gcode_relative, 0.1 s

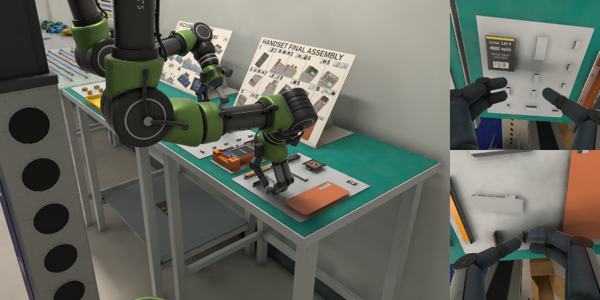R 367 -190 10, 0 0 -100, 1 -100 0, 10, tips 0 -14 129, 12 13 131, -12 13 131. L 483 211 78, 0 0 -100, 0 -100 0, 51, tips 0 35 132, 12 -34 133, -12 -34 133. Base. Camera -229 -817 527, 54 73 -43, 80 -60 -2

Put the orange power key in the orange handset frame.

T1 G91 G1 X0.0 Y0.0 Z0.0 A0.0 B0.0 C0.0 S4.3
T1 M100 (thumb) 0.0 5.1 1.1
T1 M100 (index) 0.0 -4.5 -0.2
T1 M100 (middle) 0.0 -4.4 -0.2
